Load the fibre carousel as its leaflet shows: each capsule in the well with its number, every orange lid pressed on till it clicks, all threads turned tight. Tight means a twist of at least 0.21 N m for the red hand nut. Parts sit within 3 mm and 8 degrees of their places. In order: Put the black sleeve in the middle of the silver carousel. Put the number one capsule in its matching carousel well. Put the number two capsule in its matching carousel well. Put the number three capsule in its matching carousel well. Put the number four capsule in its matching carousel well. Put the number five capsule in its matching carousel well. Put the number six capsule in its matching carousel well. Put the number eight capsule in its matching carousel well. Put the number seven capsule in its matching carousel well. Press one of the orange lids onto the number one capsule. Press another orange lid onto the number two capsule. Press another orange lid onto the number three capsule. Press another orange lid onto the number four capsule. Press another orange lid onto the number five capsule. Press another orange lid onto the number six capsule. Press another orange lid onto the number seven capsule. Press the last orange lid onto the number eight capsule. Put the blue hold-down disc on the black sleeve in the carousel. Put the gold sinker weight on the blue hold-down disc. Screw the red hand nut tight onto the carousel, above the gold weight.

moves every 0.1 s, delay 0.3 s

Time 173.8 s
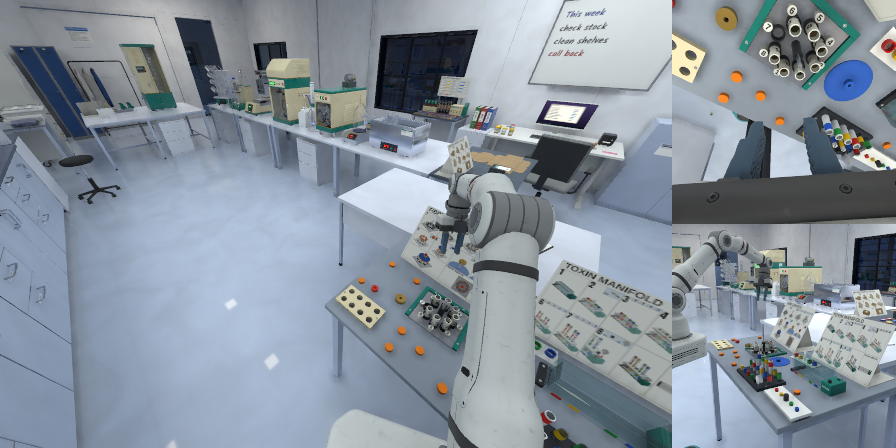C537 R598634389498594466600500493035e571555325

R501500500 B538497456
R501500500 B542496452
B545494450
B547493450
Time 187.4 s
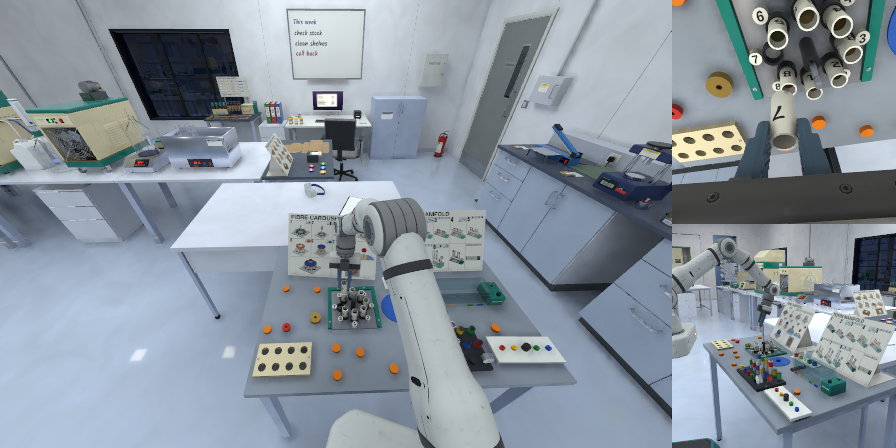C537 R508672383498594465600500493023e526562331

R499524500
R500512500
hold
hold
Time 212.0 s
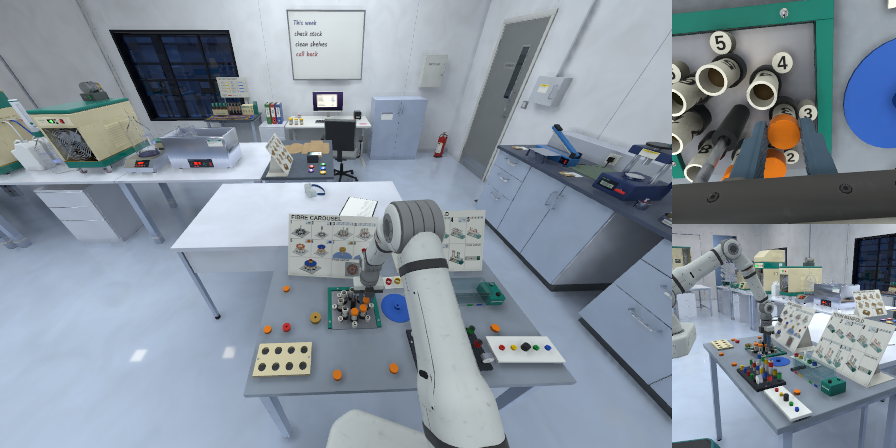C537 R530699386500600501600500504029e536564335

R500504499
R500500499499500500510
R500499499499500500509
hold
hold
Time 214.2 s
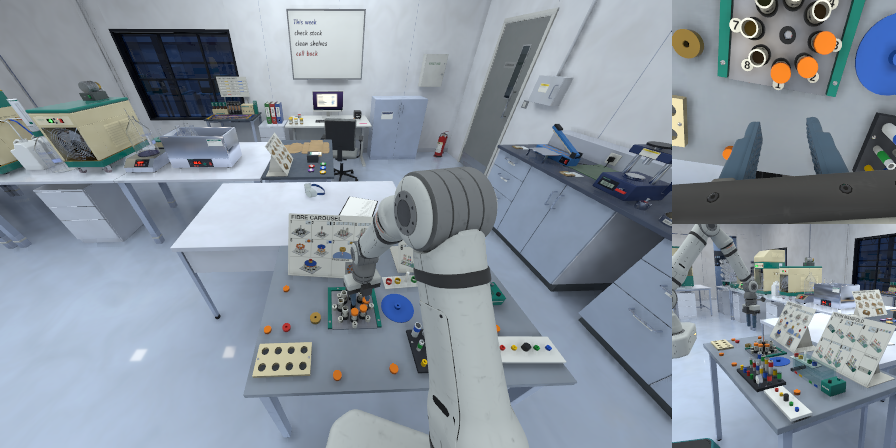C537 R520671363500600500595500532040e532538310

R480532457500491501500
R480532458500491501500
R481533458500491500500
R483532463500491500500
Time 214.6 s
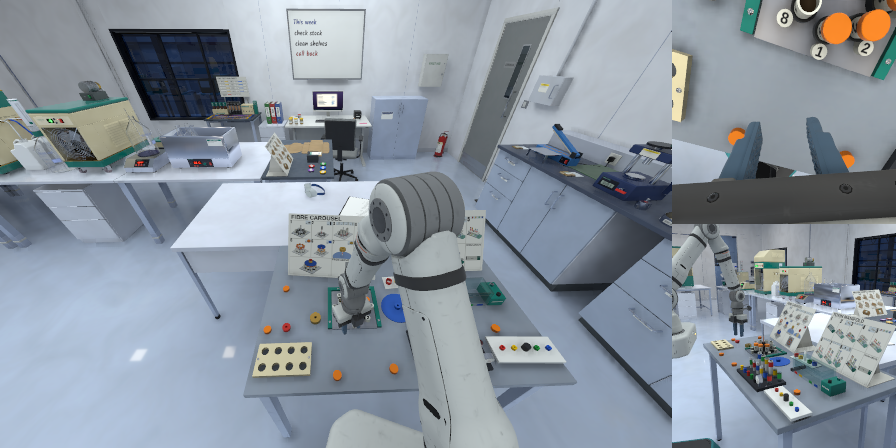C537 R512683348501600500590500543040e524541311

R485530469500492500500
R490526479500494500500
R494521487500496500500
R498512494
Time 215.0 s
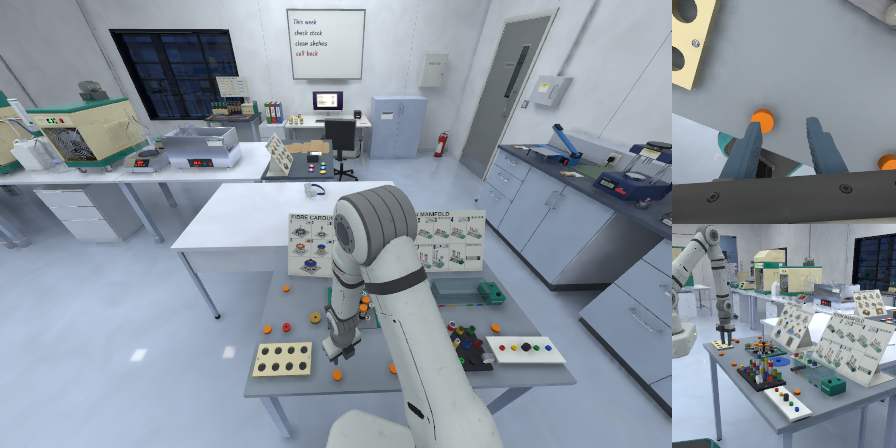C537 R505696331500600500584500554040e512548314

hold
hold
hold
R500507501
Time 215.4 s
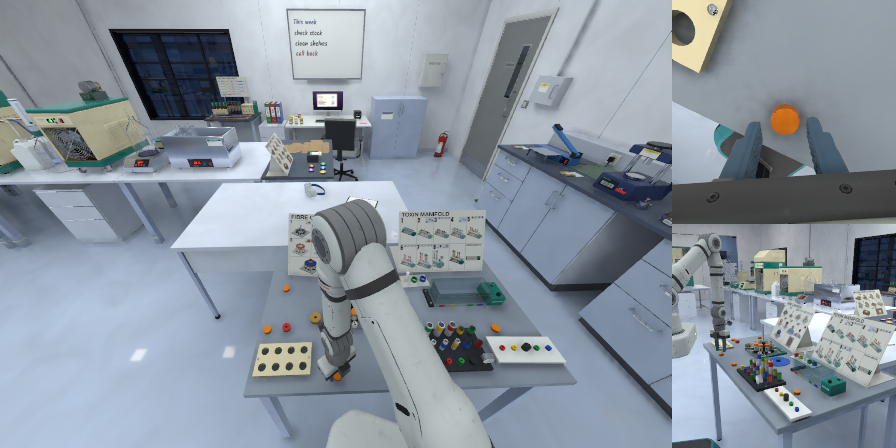C537 R501706323500600500580500561040e505555317

R501513501
R501515501
R500511500
hold
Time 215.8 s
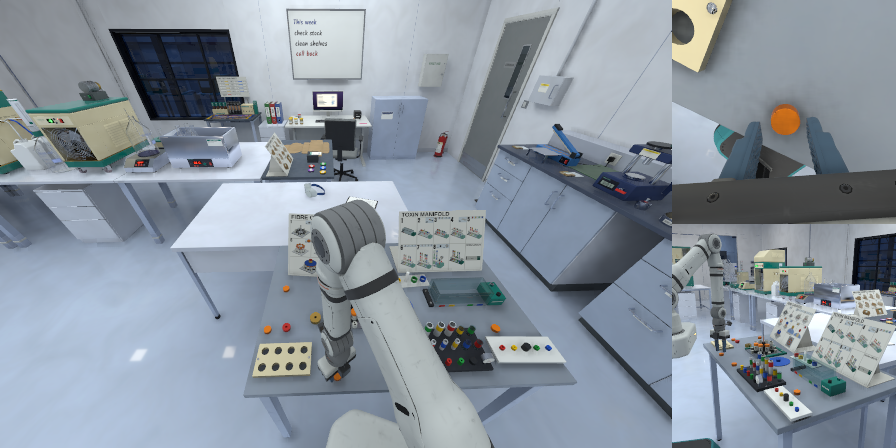C537 R501707323500600500580500561040e504556318

R500502500
hold
R500500500500500500475
R500499500
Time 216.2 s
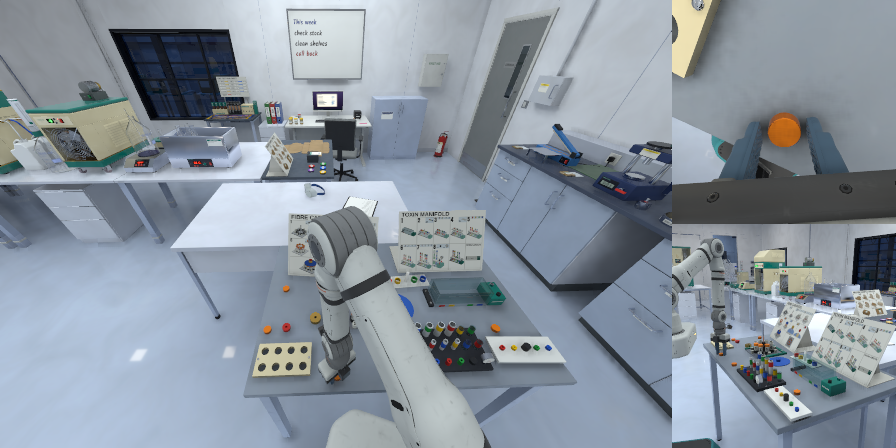C537 R501712323500600500580500561040e503561321

hold
hold
hold
hold
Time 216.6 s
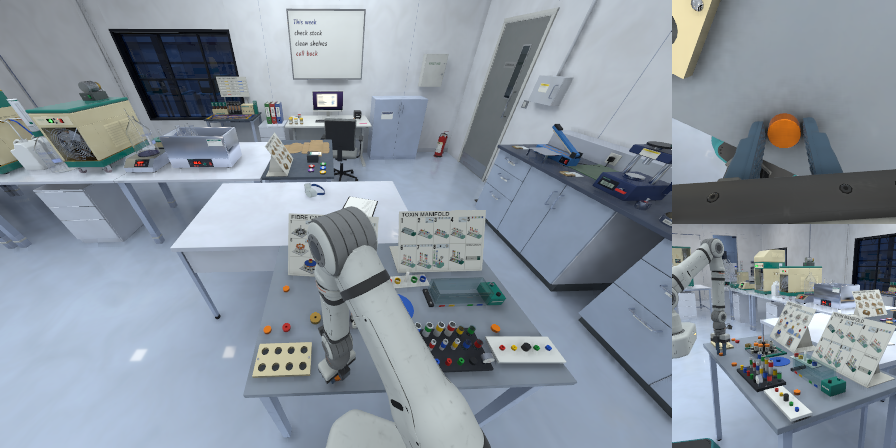C537 R501712323500600500580500561034e503561321

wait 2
R501487504500499501500
R503474510501499501500
R508464522502498501500
R512463532502498502500
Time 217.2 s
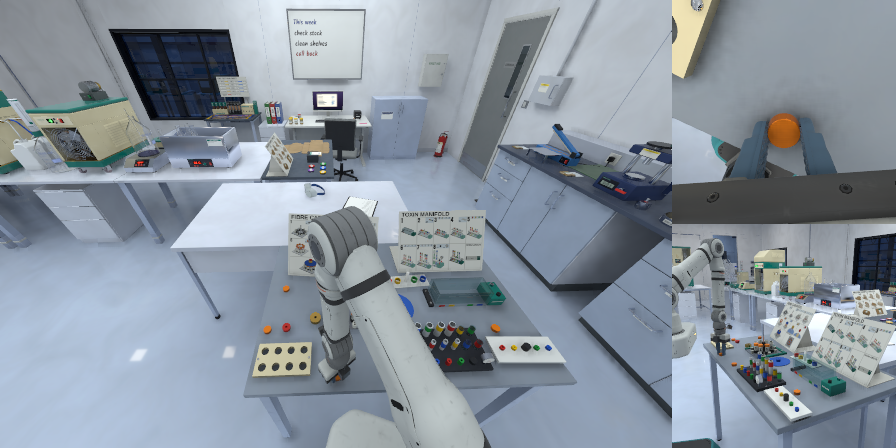C537 R501712323500600500579500561028e503561321

R515464541502497502500
R516467544502497503500
R517470545503497502500
R517472546503498502500
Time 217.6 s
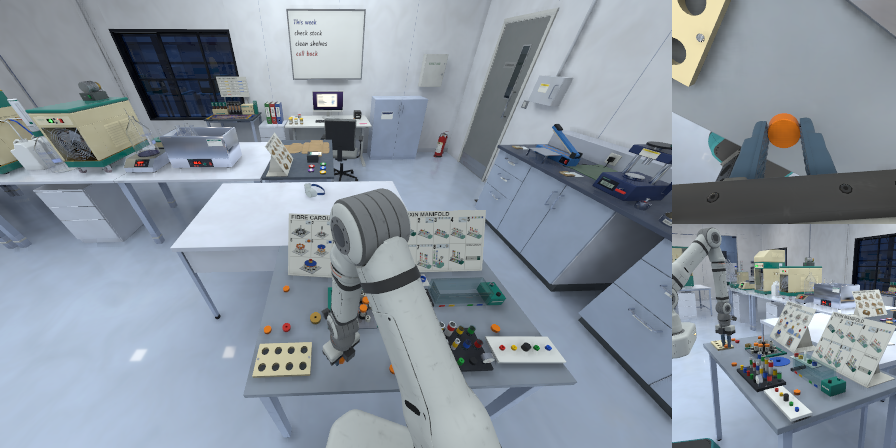C537 R504699331499600502578500563028e512550316

R517472547503498502500
R517473548503497502500
R517475548503497502500
R518478549503497502500
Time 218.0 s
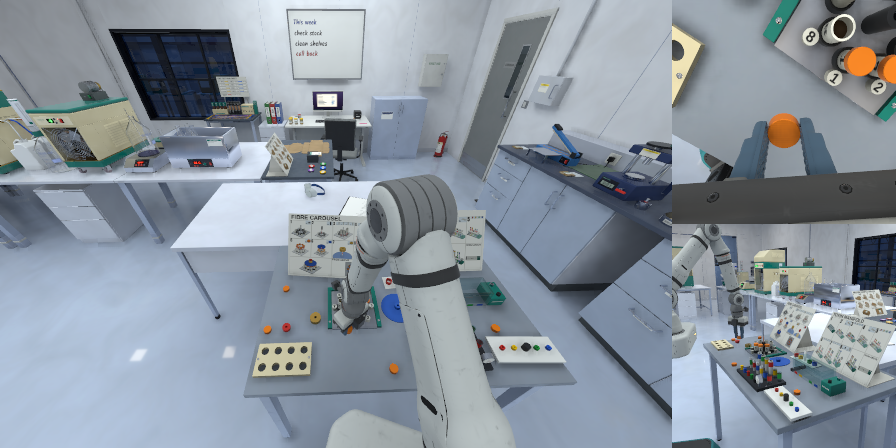C537 R511685352494600506575500566028e525542313

R519483551503498502500
R519491551503498502500
R517506549502497502500
R516521544503497502500
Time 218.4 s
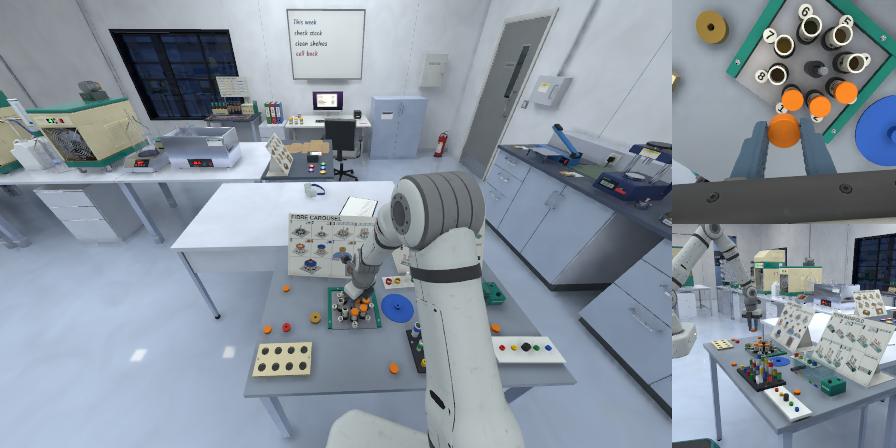C537 R518675372491599510572500569028e533541314

R512534532503498502500
R507538519503498502500
R502534508502498502500
R500525503
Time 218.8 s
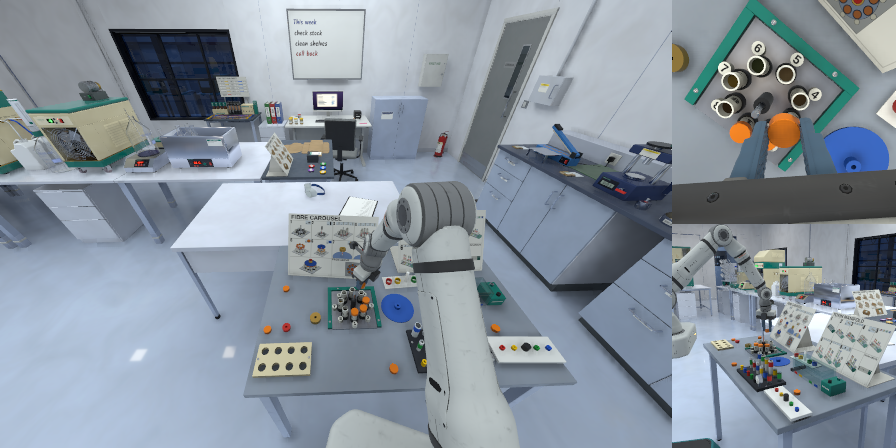C537 R525677389488599511570500571028e538549323

R500513500
R500504499501500500500
hold
hold
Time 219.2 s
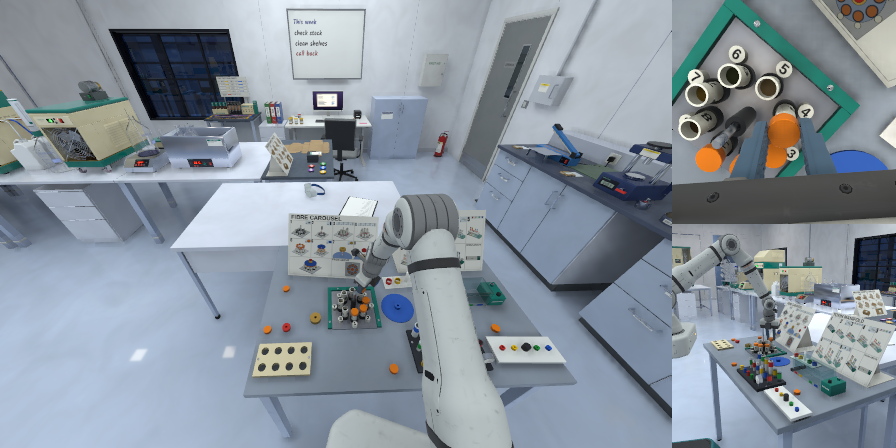C537 R526691395485598514568500573028e540559332

R500505500
R501510500
R501510500
R500506501
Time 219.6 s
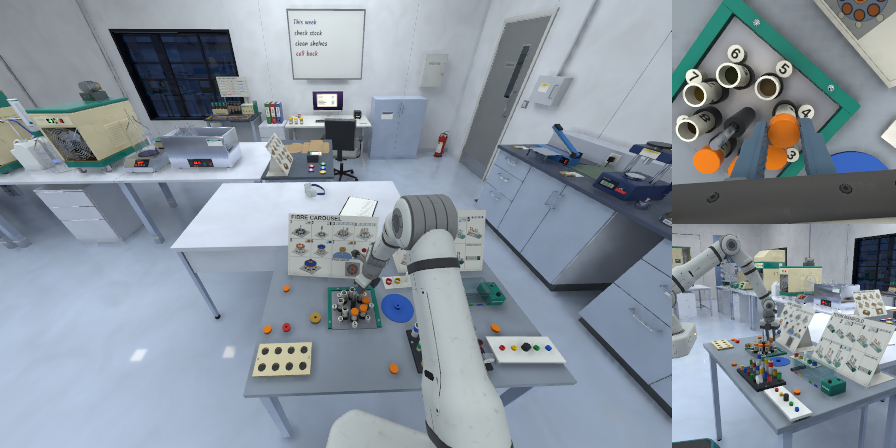C537 R526692394485598514568500573028e540560332

R499503501
R498504501499500499500
R498505501494500495500
R499505500490500490500
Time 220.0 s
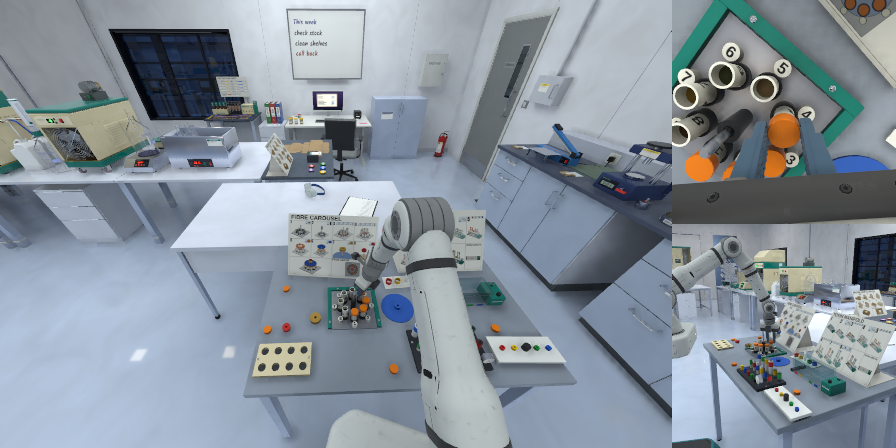C537 R527695395485598514568500573028e540562334

R500506499490500489500
R501507499492500491500
R501509500496500495500
R500512500
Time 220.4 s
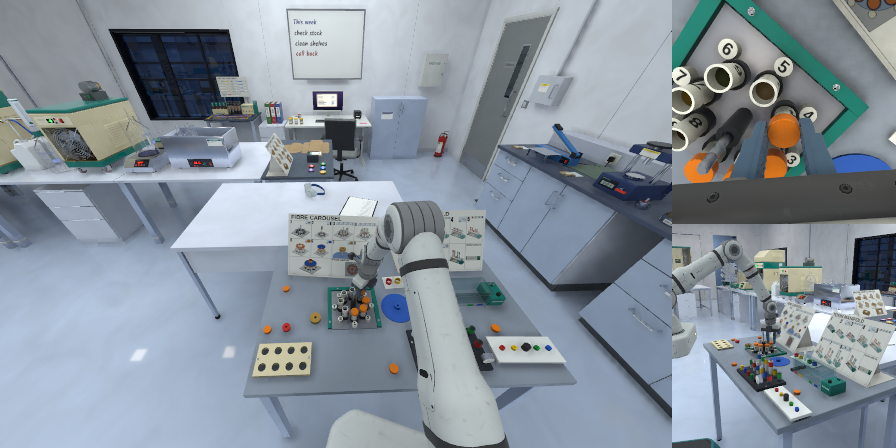C537 R526697395494600505568500573028e537565335

R501513499
hold
hold
hold
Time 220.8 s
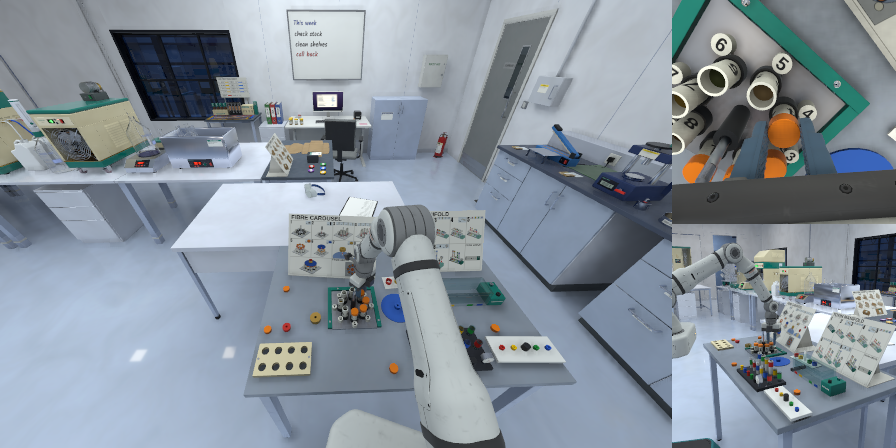C537 R526699396500600501568499573029e534569338

R500504499
R500500499499500500510
R500499499499500500509
hold
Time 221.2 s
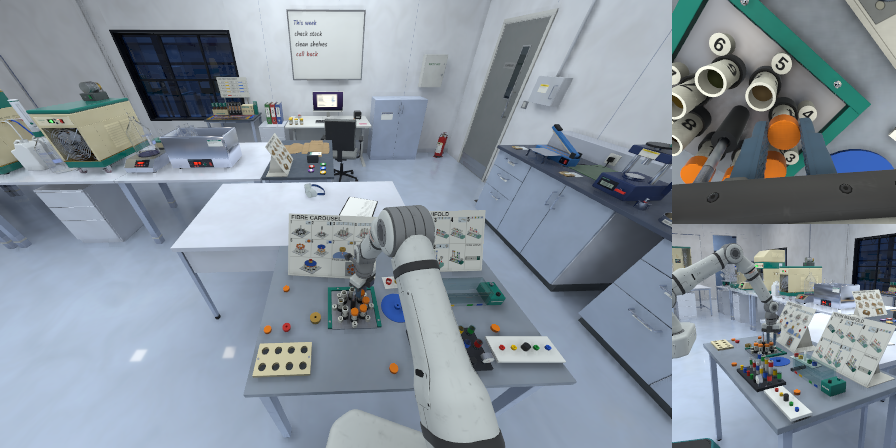C537 R526699396500600501568500573028e534569338

hold
hold
hold
hold
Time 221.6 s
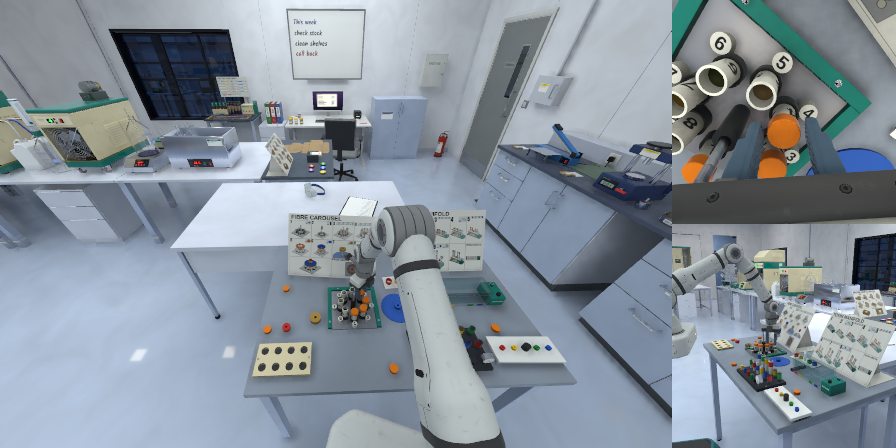C537 R526699395500600500568500573037e534569337

hold
R500485500500499500500
R500470500500498500503
R501454499501495500500
R501447497500491500500
R502443493500489500500
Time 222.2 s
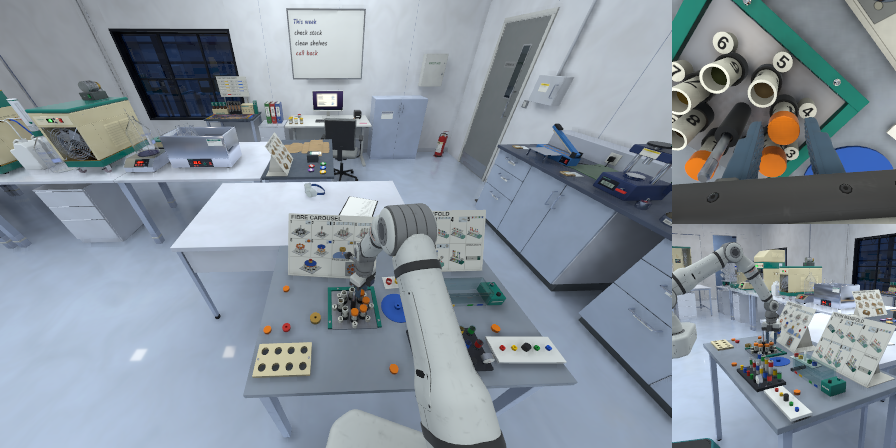C537 R526697395500600500568500573037e535567336

R504446487500489500500
R508457475500490500500
R512471463499490500500
R515496456499489500500
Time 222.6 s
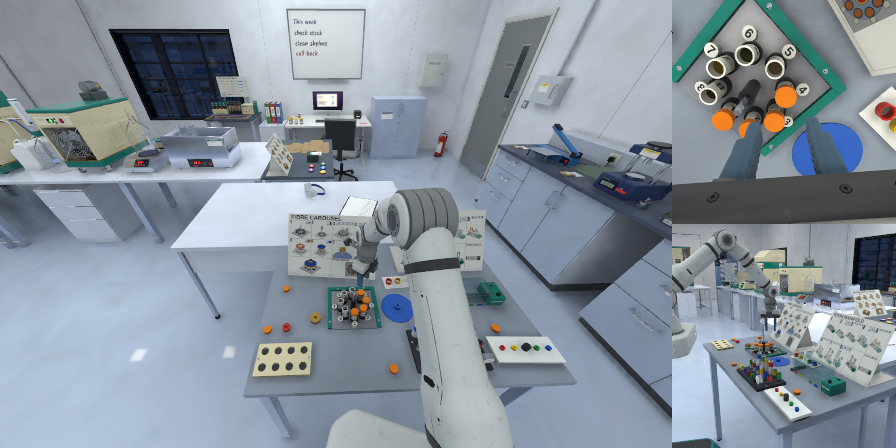C537 R527674393500600500558500581040e536554327

R516517454499489500500
R516530454499490500500
R515531454500490500500
R515531454500489500500
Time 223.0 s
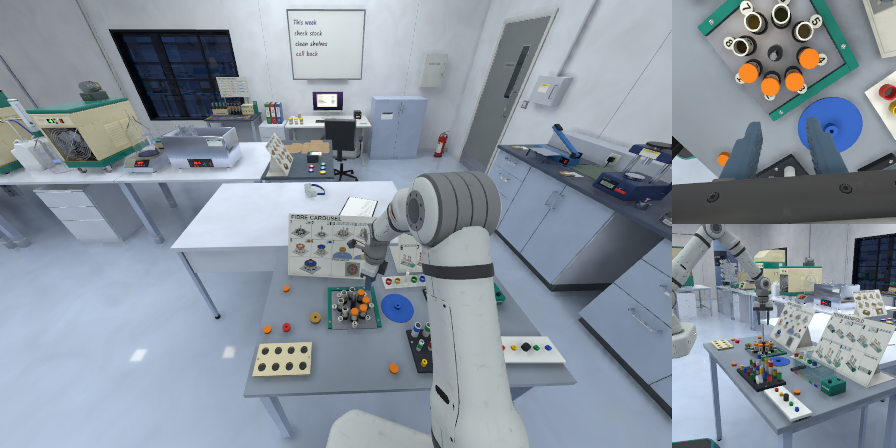C537 R532666378500600500545500589040e539541315

R515531454500489500500
R515532455500490500500
R515532455500490500500
R515532454500489500500
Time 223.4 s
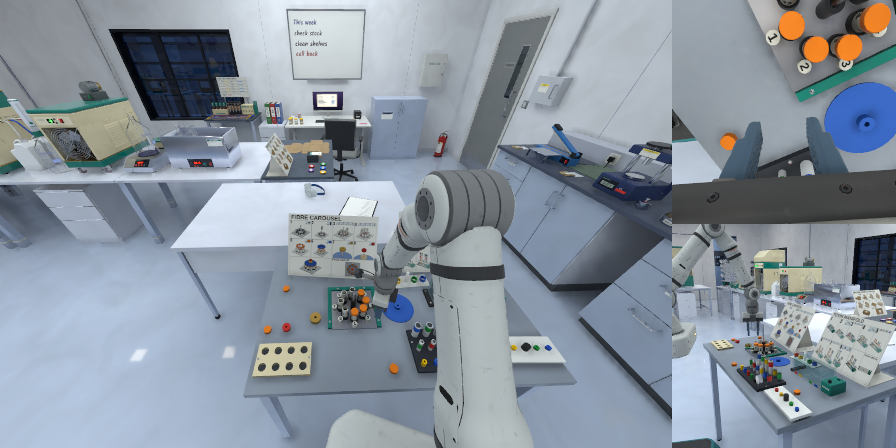C537 R538679359500600500531500595040e541540314

R515533455500489500500
R513532460500490499500
R511531467499492499500
R507526477499494500500
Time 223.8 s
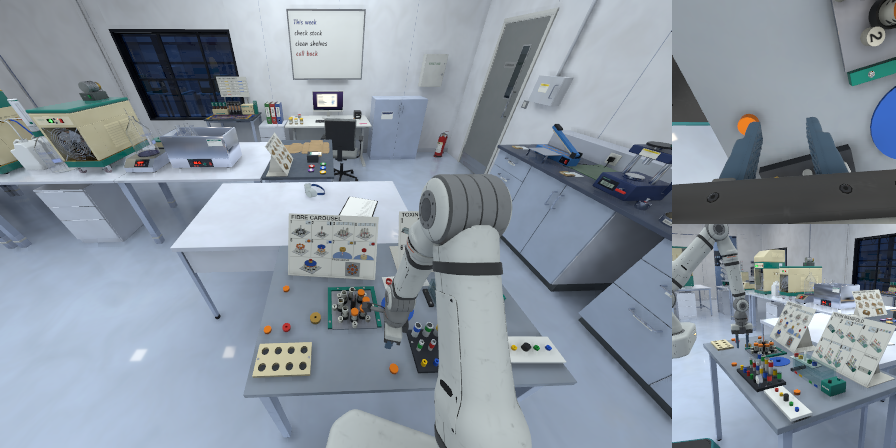C537 R545693341499600500517500599040e545543318

R505521486500495500500
R502511494
R500504498
hold
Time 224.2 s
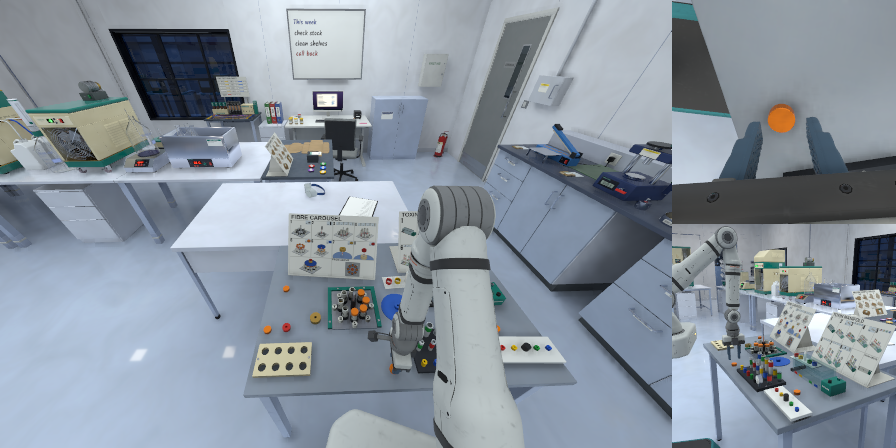C537 R549704329500600500506500600040e549552326

R500500500
hold
R501504501
R501508502
R500509502
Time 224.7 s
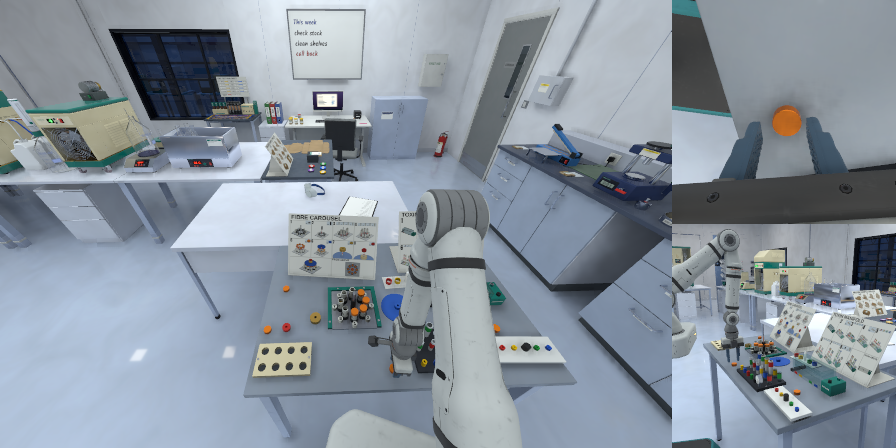C537 R549706328500600500504500600040e549555329

R500508502
R500508500
R500509500
hold
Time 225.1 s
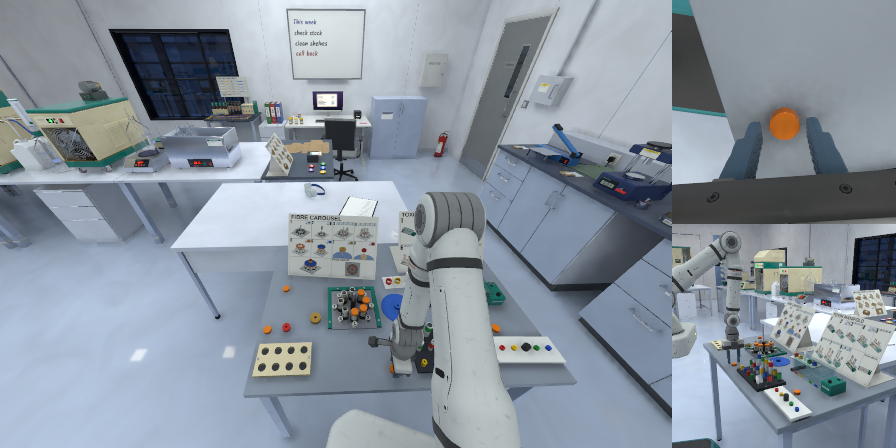C537 R549709328500600500504500600040e549558331

R500502500
hold
R500500500500500500476
hold
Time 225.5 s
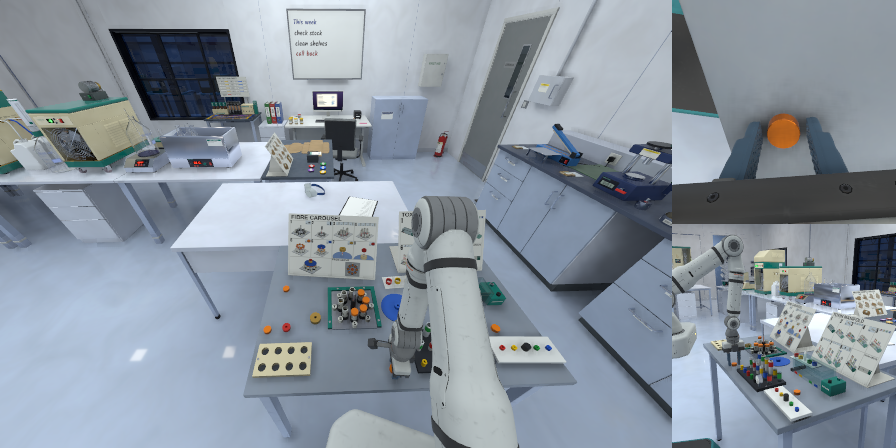C537 R549712329500600500504500600040e549561333

hold
hold
hold
hold
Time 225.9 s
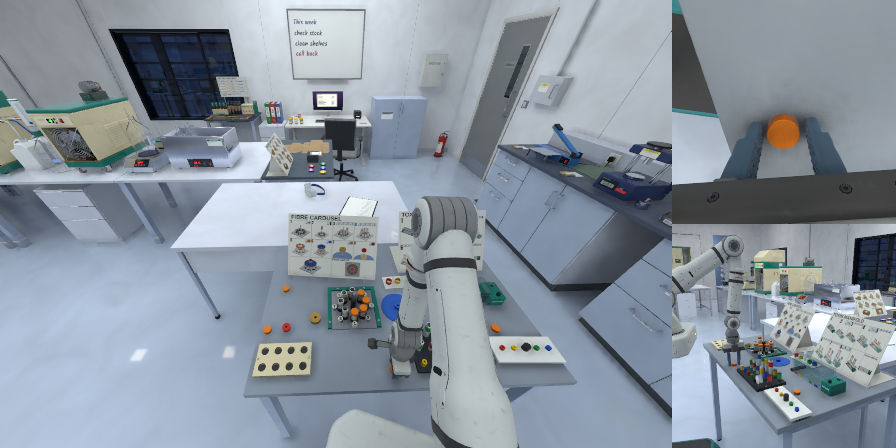C537 R549712329500600500504500600039e549561333

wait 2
R500486501
R498473504
R495461512500499500500
R491458521
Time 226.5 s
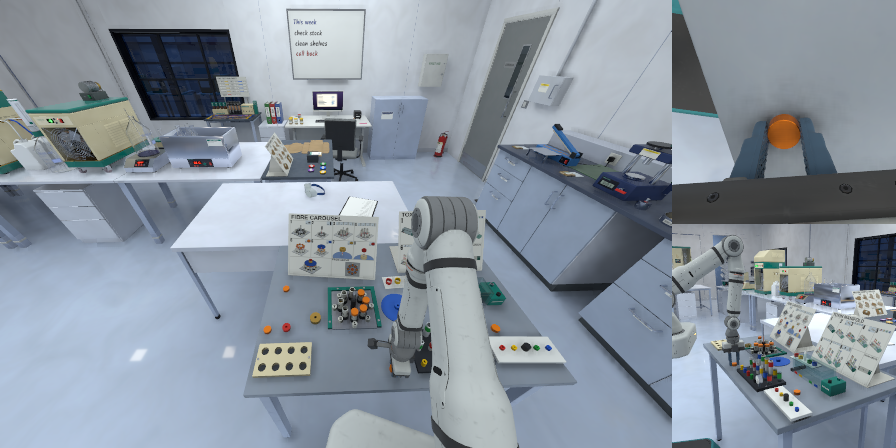C537 R549712329500600500504500600028e549561333

R487459530500499500500
R485464535500499500500
R483468539
R482471542500499500500
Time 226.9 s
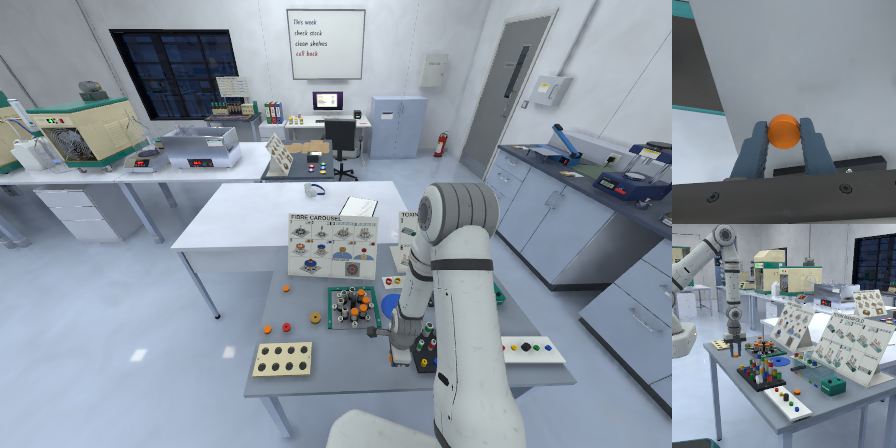C537 R547698333500600500504500600028e547548323

R481474543500498500500
R481477544500498501500
R480479545500499503500
R480481546500499505500
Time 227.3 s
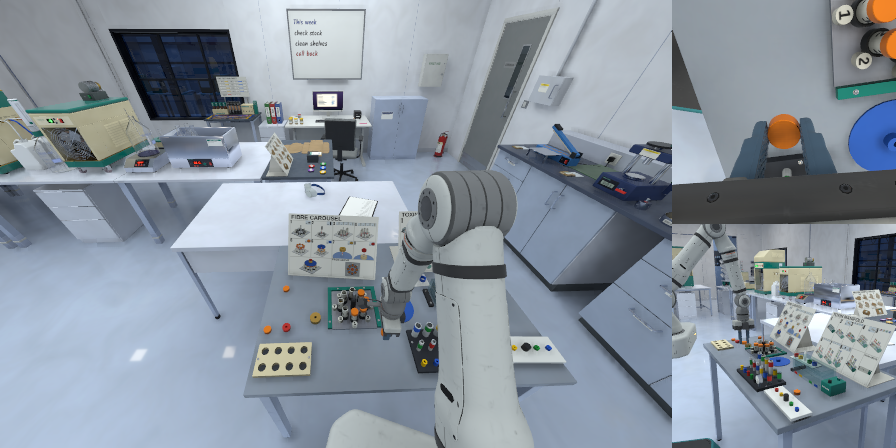C537 R540685349500600500502500600028e542540314

R479483547500499506500
R478487547500499506500
R478494548500499506500
R478502548501499506500
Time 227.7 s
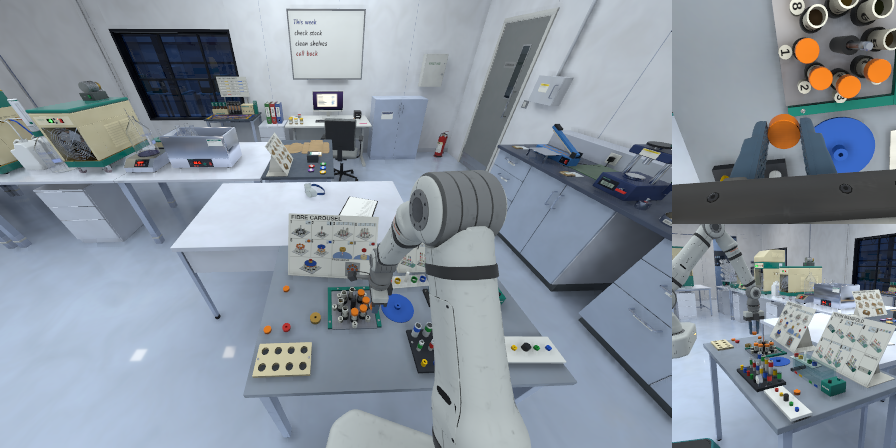C537 R533676364498600500501500600028e539541315

R480516544501499506500
R482528537501499506500
R487537525500499507500
R492539514501499506500
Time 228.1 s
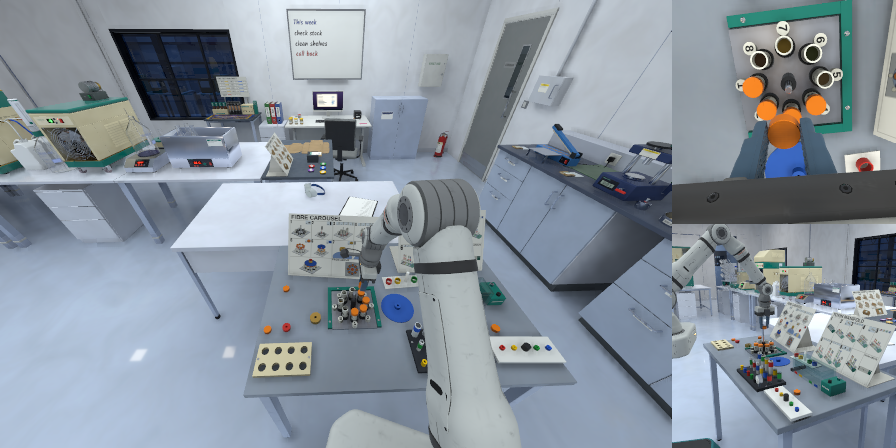C537 R524672384490599499499501600028e538548322

R497533506501499504500
R499524502
R501513500
hold
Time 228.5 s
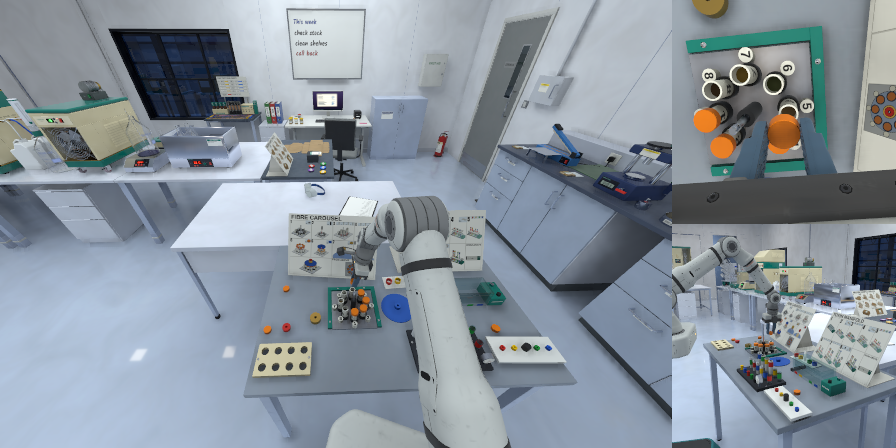C537 R517686398480598499497501600028e537562333

hold
hold
R499505500
R499509500
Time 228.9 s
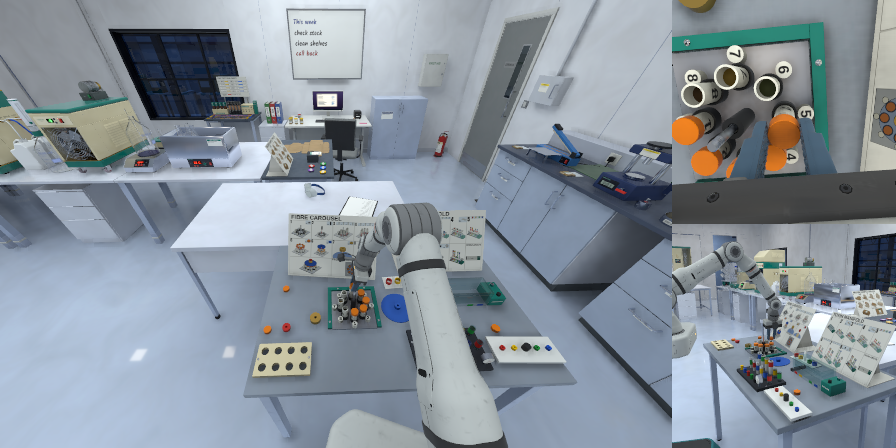C537 R517692398479598499496500600028e537567336

R500510500
R500506500
R499504500
R498503500500500499500
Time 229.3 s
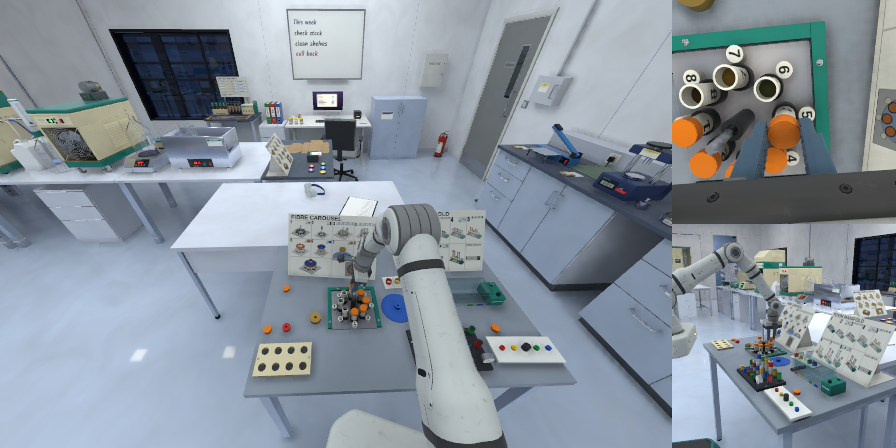C537 R517694398479598499496500600028e536568337

R498504500500500492500
R500505500500500485500
R500506499501500485500
R500508499501500488500
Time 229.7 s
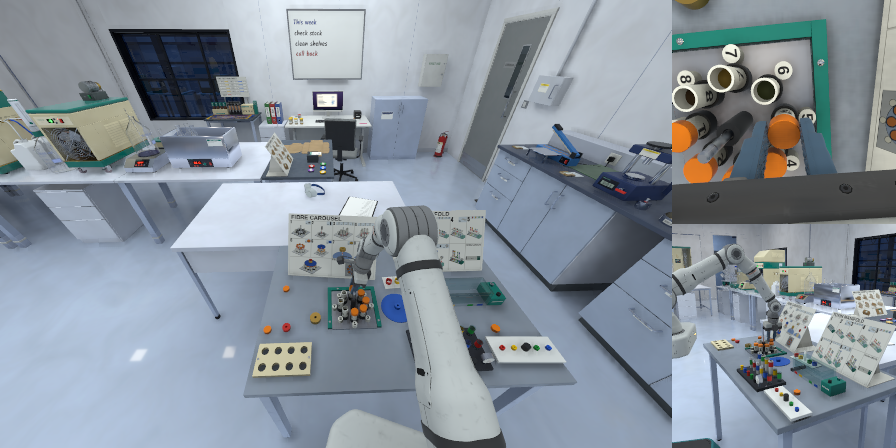C537 R517696398480598499496500600028e536570338

R501510500
R500512500500500497500
R501513499
hold
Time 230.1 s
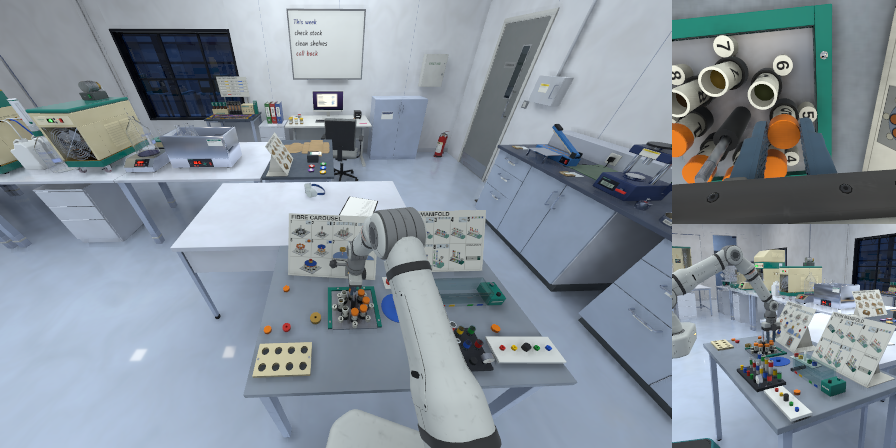C537 R517698398498600500497500600028e530571338

hold
R500510499
R500509499
R500504499
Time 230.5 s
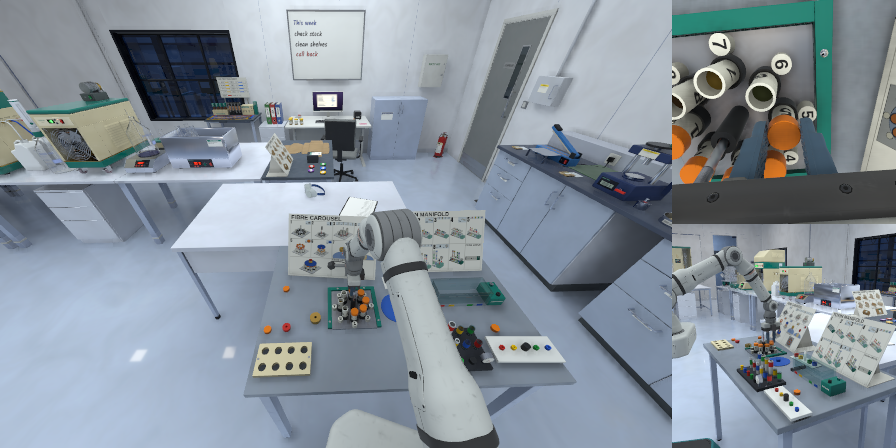C537 R517699399500600501496499600029e529572339

R500500499499500501510
R500499499499500501509
hold
R500499499500500500500
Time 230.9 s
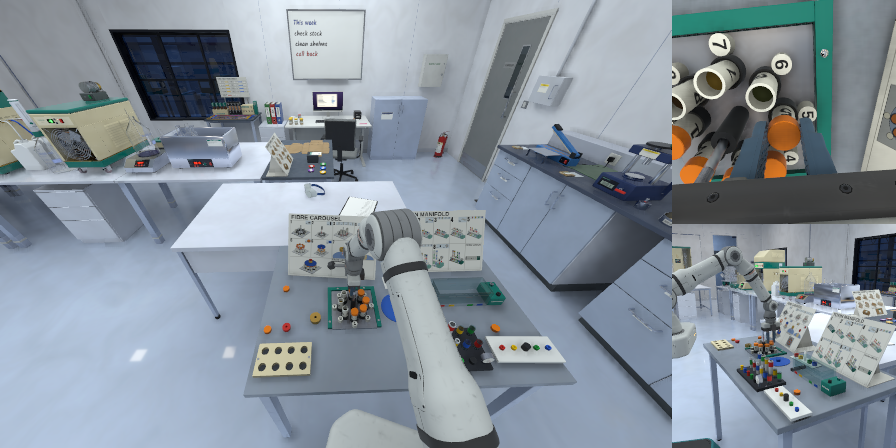C537 R517699399500600501496499600028e529572338

hold
hold
hold
hold
hold
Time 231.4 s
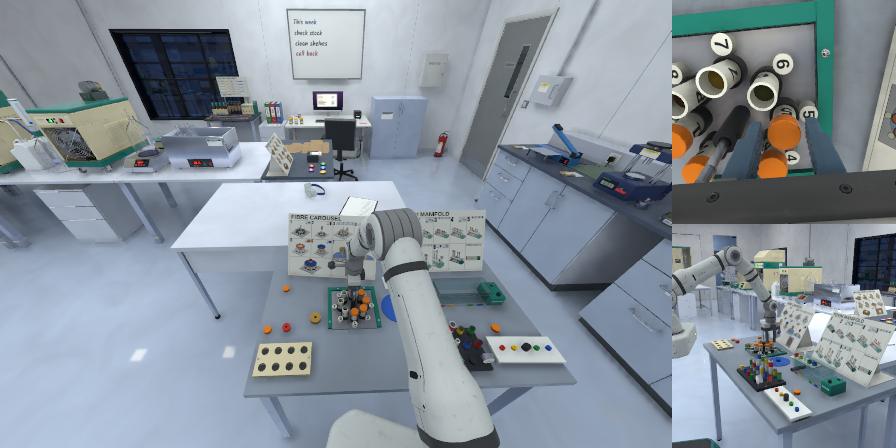C537 R517699398500600500496500600037e529571338

R500486500500499500500
R497472501500497499500
R485462503500492498503
R470465504500488497500
R456478507500485497500
R449493507500485497500
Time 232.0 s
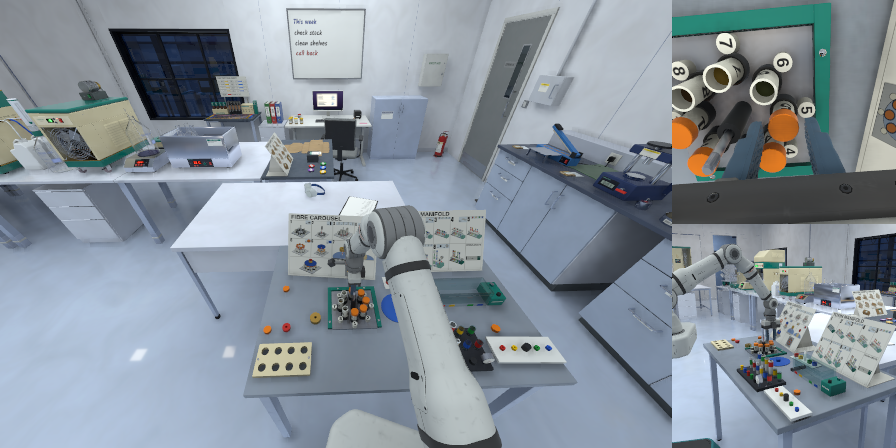C537 R517694398500600500495500600037e529568336

R446505508501485497500
R445511508501485497500
R446515508502485497500
R447517508502485497500
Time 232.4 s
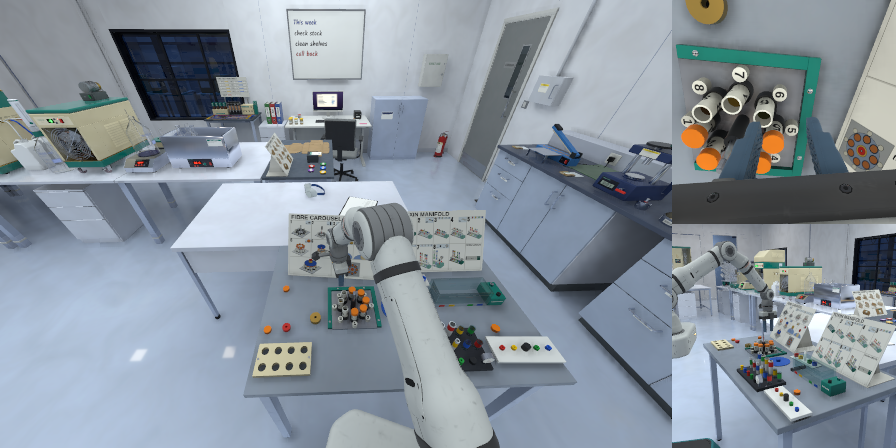C537 R501684401504600501476500597040e520566333

R447518508502485497500
R447519508502485498500
R447520508502485498500
R449521508502485498500
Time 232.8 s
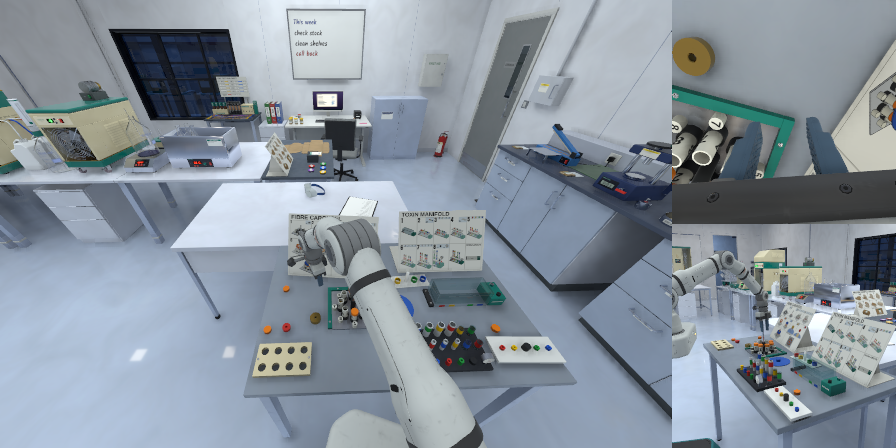C537 R479689404509600504456500590040e506578334

R453521507502486498500
R459521506502487498500
R471519505502490499500
R482516503502493500500
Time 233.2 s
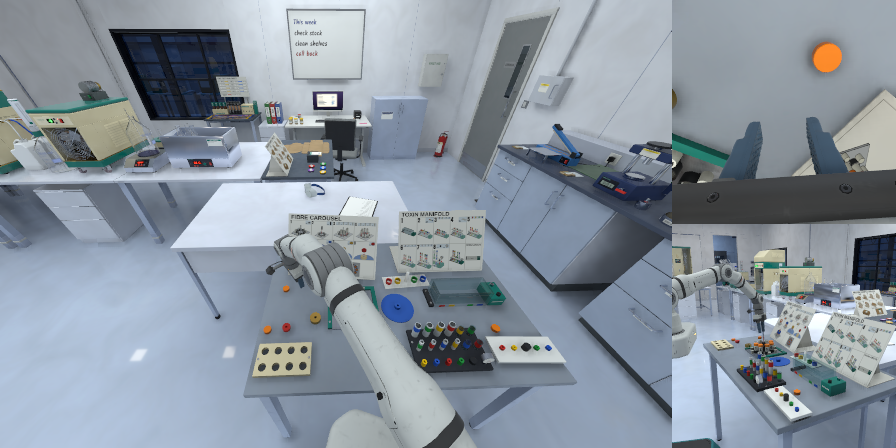C537 R457697407511599508438500578040e494595333

R492509502
hold
R499501500500500500500
R500500500
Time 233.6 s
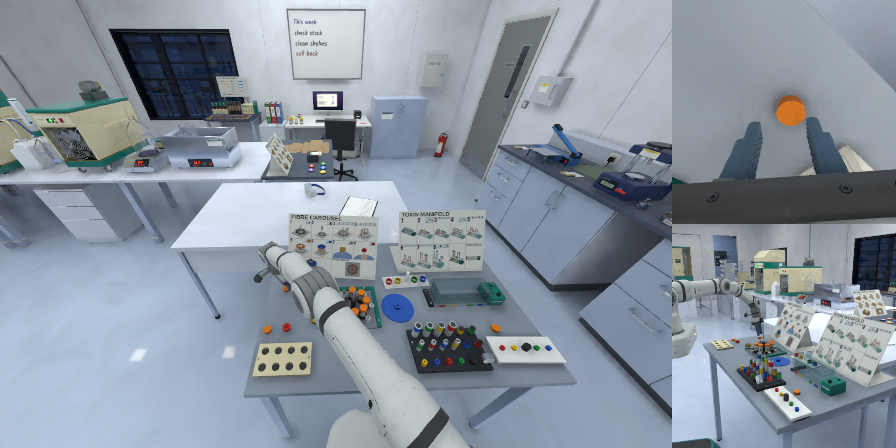C537 R445705409512599512427500568040e488613332

hold
hold
R499502501
R498505503
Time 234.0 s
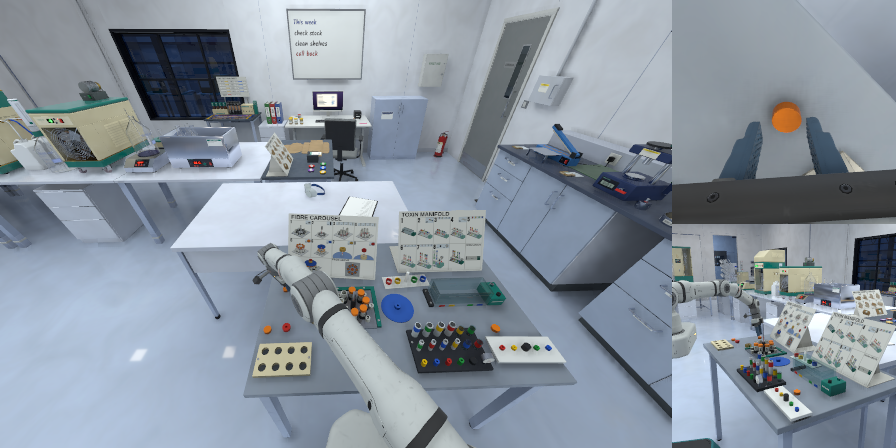C537 R443706409512598513426500568040e487615332

R499508502
R500509501
R500508500
R500508500
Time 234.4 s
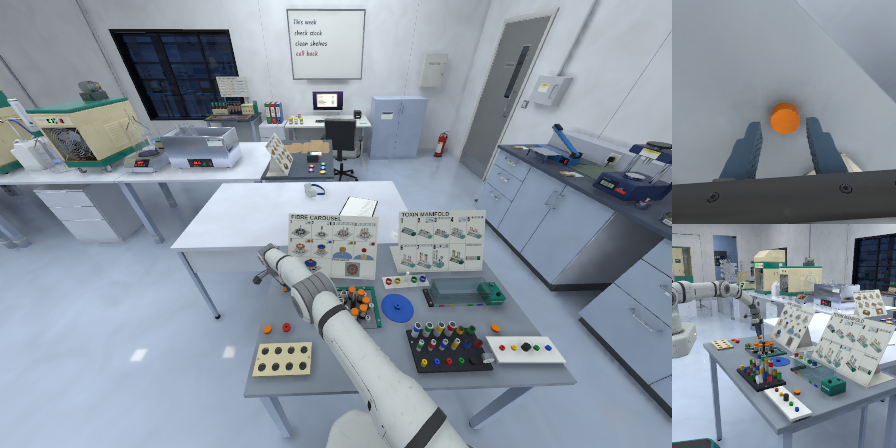C537 R443707410512598513426500568040e487617332

R500506500
hold
hold
R500500499500500500476
